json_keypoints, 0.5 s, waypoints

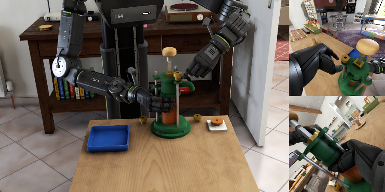R 543 3 121, 30 96 0, 96 -30 1, 49, tips 14 11 105, 17 73 107, 4 72 105, -10 73 102, -23 73 92. L 599 39 221, -41 -47 -79, -75 66 0, 10, tips 13 -24 104, 13 -57 106, 5 -36 62, -8 -34 56, -18 -33 50. Base. Camera 1574 -373 649, -87 24 -43, 29 96 -4
{"right": {"points": [507.9, -111.6, 121.8, 510.4, 13.3, 121.1, 576.3, -7.1, 121.6], "thumb": [14.1, 10.7, 104.6], "index": [17.0, 72.7, 107.3], "middle": [4.0, 72.0, 105.2], "ring": [-10.1, 72.7, 102.4], "little": [-23.1, 73.1, 92.2]}, "left": {"points": [647.9, 95.5, 315.3, 588.0, 49.2, 221.0, 610.6, 29.5, 221.1], "thumb": [13.0, -24.4, 104.0], "index": [12.9, -57.4, 105.8], "middle": [5.3, -36.4, 62.1], "ring": [-8.4, -33.9, 55.6], "little": [-18.2, -33.1, 50.4]}, "base": [0.0, 0.0, 0.000]}

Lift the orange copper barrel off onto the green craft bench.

{"right": {"points": [508.3, -112.6, 122.2, 518.1, 10.0, 121.9, 569.7, -6.0, 122.0], "thumb": [17.4, 56.8, 85.5], "index": [16.6, 58.4, 106.5], "middle": [4.2, 52.3, 100.3], "ring": [-10.1, 64.9, 101.6], "little": [-23.4, 72.1, 92.8]}, "left": {"points": [619.1, 50.0, 316.8, 559.6, 3.7, 222.3, 581.7, -15.6, 222.3], "thumb": [13.3, -24.2, 104.2], "index": [12.9, -55.1, 105.5], "middle": [5.9, -36.4, 62.3], "ring": [-8.2, -33.9, 56.1], "little": [-18.0, -33.1, 50.6]}, "base": [0.0, 0.2, 0.001]}
